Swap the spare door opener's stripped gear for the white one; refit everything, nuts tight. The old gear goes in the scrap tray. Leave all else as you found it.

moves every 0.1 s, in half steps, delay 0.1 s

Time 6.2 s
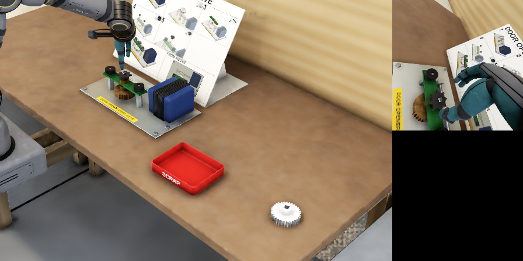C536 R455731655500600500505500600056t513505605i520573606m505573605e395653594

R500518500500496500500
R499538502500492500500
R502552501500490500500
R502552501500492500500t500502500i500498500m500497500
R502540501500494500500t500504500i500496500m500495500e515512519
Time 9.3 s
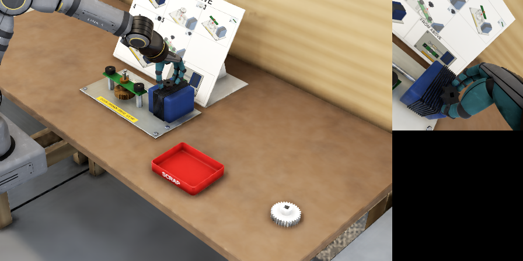C536 R491734629497600500583502556038t513513605i520564605m505562606e401657598

R619502456498614495500e549610611
R602520467498596495500
R587546475497582496500
R565580482497568496500
R544600489498558499500
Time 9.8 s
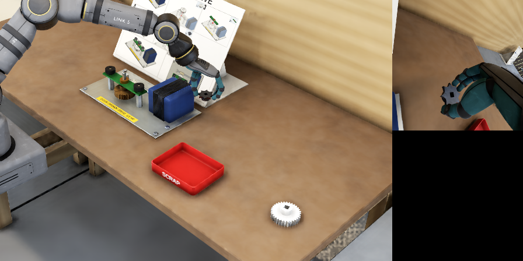C536 R515737619499600501598501478038t513513605i520564605m505562606e412678618

R523604494498540499500
R511592497499524497500
R504568497501510498500
R501548498501504498500
R501528498
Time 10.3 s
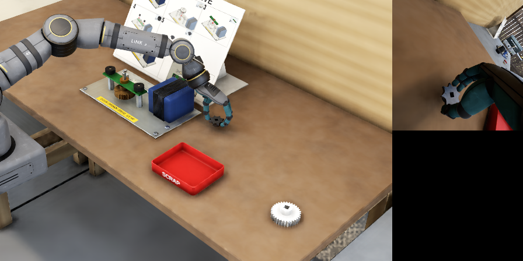C536 R521757618500600500587500451038t513513605i520564605m505562606e420696621

R500516500
hold
R500504500
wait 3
R500502500499502502500t501507499i500496499m500496499
Rt500501500i500500501m500499500
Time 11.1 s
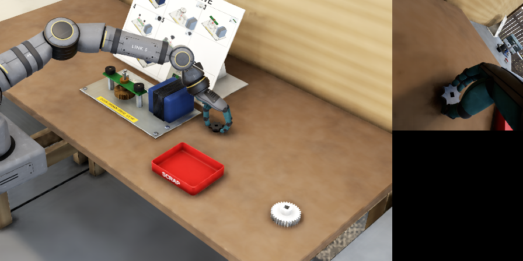C536 R521760617500600500587500451038t513513605i520563605m505562606e420698621

R500502500500504500500t500499500i500501500m500501500
R500502500t500499500i500502500m500502500
R500500500500504500500t500498500i500502500m500502500
R500496500t500497500i500503500m500503500
R500480500t500492500i500508500m500510500
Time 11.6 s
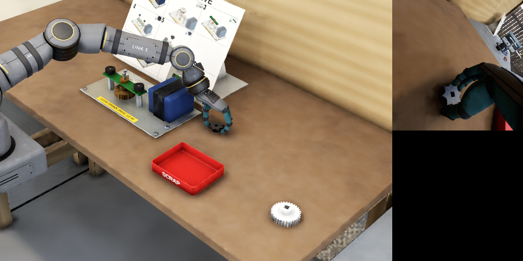C536 R521761617500600500586500449042t513510605i520566606m505564606e420699622

R500460500t500494500
R497430501500504500500t500497500
R492408503500506500500t500503500i500498500m500495500
R477398506500512500500t500504500m500495500
R461404514500518500500t500504500m500495500
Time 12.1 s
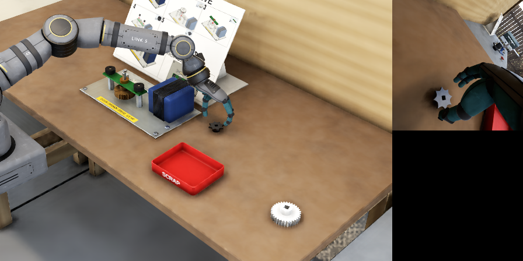C536 R521751618500600500585500447055t512505605i520573606m505573606e419695621

R439428523500524500500t500504500i500496500m500496500e450470531
R423452532500530500500i500496500e439480541
R399476543499540502500t500504500i500496500e424494551
R380490553499550502500t500501499i500499499m500498499
R366498564499560502500t500506499i499497499m500497499
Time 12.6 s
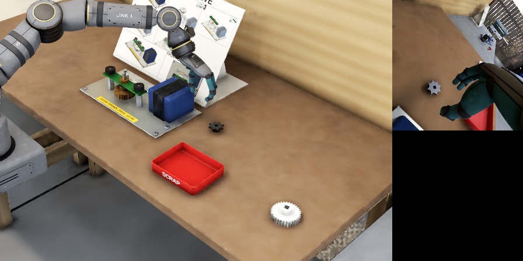C536 R508737623500600500574500433043t513510605i520567606m505566606e409688627

R362500571499566502500t500500499i500499500m500500499
R362500576499570502500t500501500m500501500
R365500579499570502500i500501500
R367500585499568502500
R369500588499564502500e471522517
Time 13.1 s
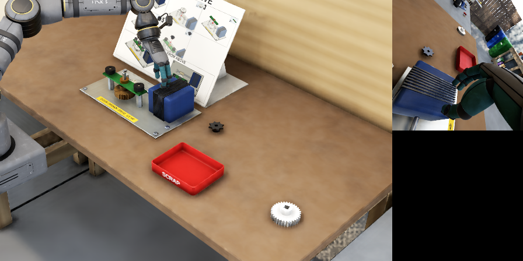C536 R480736638500600501536501407040t513513604i520565605m505565605e393690636

R378500588499554502500
R389502585498544504500
R404500577498532504500
R418500568499524502500
R435502557501516503500
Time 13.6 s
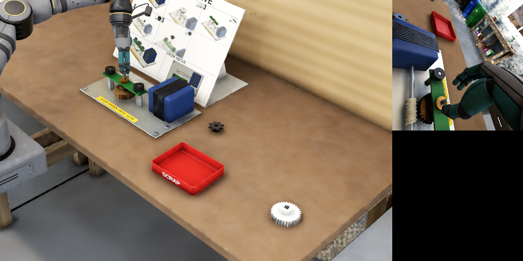C536 R455736656501600500499500400040t513513604i520566605m505565605e388694638

R449502546
R466500532e501496498
R478500520e501494498
R488500510e501494498
hold
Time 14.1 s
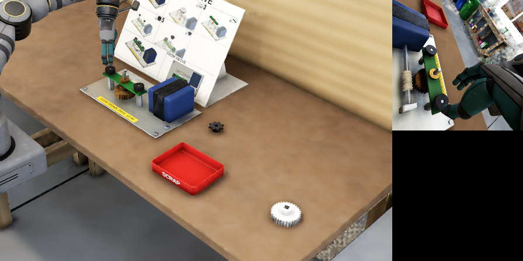C536 R444736666500600500492500400040t513513604i520566605m505565605e387694639

R500498500500500500500
hold
hold
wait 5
R502516496
R502532496
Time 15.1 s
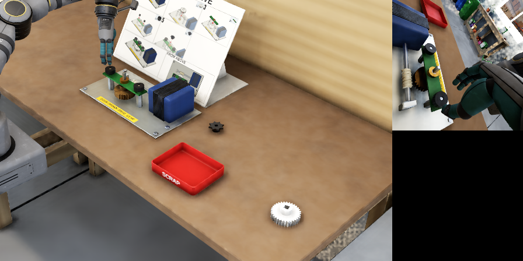C536 R443736666500600500492500400040t513513604i520566605m505565605e387694638

R502544496
R502542496t500503500i500498500m500497500
R502534496t500505500i500495500m500495500
R501524498
R501514498t500504500i500496500m500495500
